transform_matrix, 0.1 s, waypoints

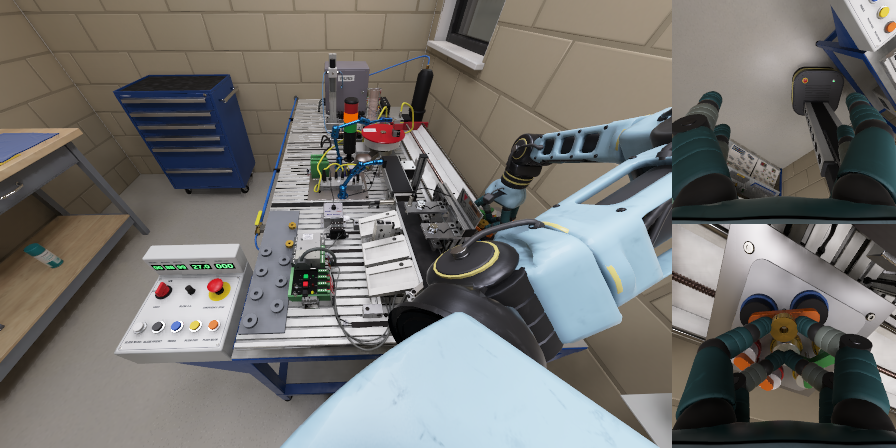R 113 -696 109, 0 0 -100, 96 -29 -1, 18, tips 19 -17 130, 19 17 131, -19 5 127, -19 -5 127. L 379 301 304, 0 0 -100, 0 -100 0, 112, tips 19 66 131, 19 -66 131, -19 -66 131, -19 66 131. Base. Head -46 46. Camera 108 -58 571, 49 -50 -72, -72 -70 0
right matrix: 0.292 0.956 -0.004 0.113 0.956 -0.292 0.003 -0.696 0.002 -0.005 -1.000 0.109; gripper: 0.018; thumb: 0.019 -0.017 0.130; index: 0.019 0.017 0.131; middle: -0.019 0.005 0.127; ring: -0.019 -0.005 0.127
left matrix: 1.000 0.000 -0.002 0.379 0.000 -1.000 0.001 0.301 -0.002 -0.001 -1.000 0.304; gripper: 0.112; thumb: 0.019 0.066 0.131; index: 0.019 -0.066 0.131; middle: -0.019 -0.066 0.131; ring: -0.019 0.066 0.131
base: 0.000 0.000 0.000
head: -0.799 0.800

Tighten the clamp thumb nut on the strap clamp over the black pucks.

right matrix: 0.379 0.926 -0.004 0.111 0.926 -0.379 0.004 -0.696 0.002 -0.005 -1.000 0.109; gripper: 0.019; thumb: 0.019 -0.019 0.130; index: 0.019 0.019 0.131; middle: -0.019 0.007 0.127; ring: -0.019 -0.007 0.127
left matrix: 1.000 0.000 -0.001 0.379 0.000 -1.000 0.000 0.300 -0.001 0.000 -1.000 0.305
base: 0.000 0.000 -0.001
head: -0.802 0.794
